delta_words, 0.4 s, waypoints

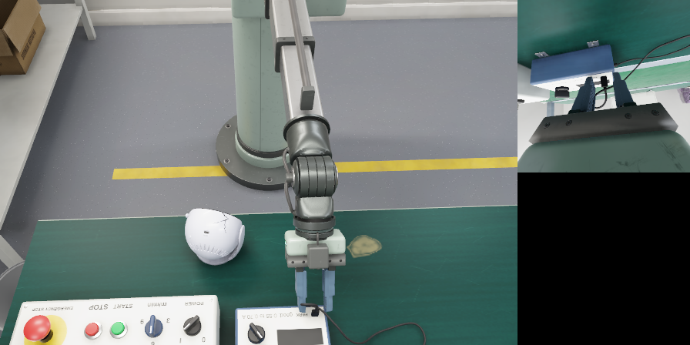R 96 733 294, 3 74 -67, 100 0 4, 34. Camera 809, 0 79 62, 100 0 0

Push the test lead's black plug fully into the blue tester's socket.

R left 1 up 34 away 38 tipaway 0
